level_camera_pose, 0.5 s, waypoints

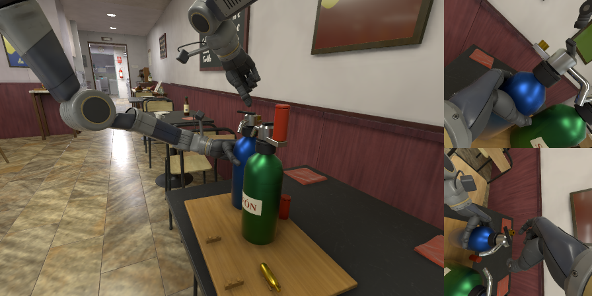R 76 63 606, 48 87 -10, 17 2 98, 44, tips 15 5 122, 15 85 121, 6 44 74, -10 40 66, -21 39 60. L 92 236 614, 62 21 -76, -78 0 -63, 86, tips 14 7 123, 21 -95 125, 4 -94 126, -13 -95 122, -28 -94 107. Base. Camera 409, 1 32 95, 100 -2 0
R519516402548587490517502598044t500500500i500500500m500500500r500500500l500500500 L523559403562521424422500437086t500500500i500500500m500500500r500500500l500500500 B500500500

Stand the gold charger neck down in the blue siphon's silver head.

R509517376539589475543507590022t501518484i502484486m500500499r500500498l500500499 L523559403562521424422500437071t498454499i500518501m500523497r501509500l501505502
